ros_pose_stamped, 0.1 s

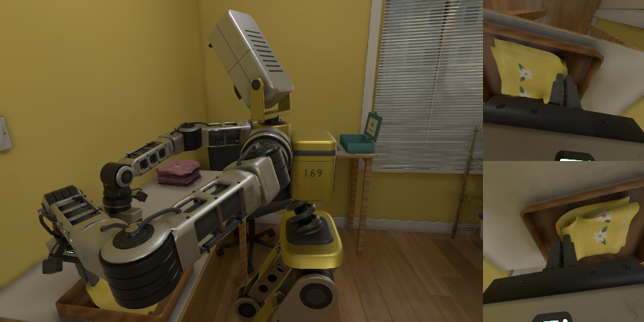R 439 194 879, 7 15 -99, -100 4 -7, 4. L 444 295 878, 6 -16 -99, 100 -3 6, 4. Base. Camera 16 755 1302, 14 -95 -29, -99 -14 -4
right_pose: {position: {x: 0.4390, y: 0.1936, z: 0.8785}, orientation: {x: -0.692, y: 0.717, z: 0.030, w: 0.079}}
right_gripper: {position: 0.0037}
left_pose: {position: {x: 0.4442, y: 0.2946, z: 0.8778}, orientation: {x: 0.718, y: 0.691, z: -0.035, w: 0.077}}
left_gripper: {position: 0.0040}
base: {forward: 0.0000, left: 0.0000, turn_left: 0.000}

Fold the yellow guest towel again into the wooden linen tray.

right_pose: {position: {x: 0.4453, y: 0.1931, z: 0.8643}, orientation: {x: -0.692, y: 0.717, z: 0.029, w: 0.079}}
right_gripper: {position: 0.0012}
left_pose: {position: {x: 0.4497, y: 0.2943, z: 0.8646}, orientation: {x: 0.718, y: 0.691, z: -0.034, w: 0.077}}
left_gripper: {position: 0.0052}
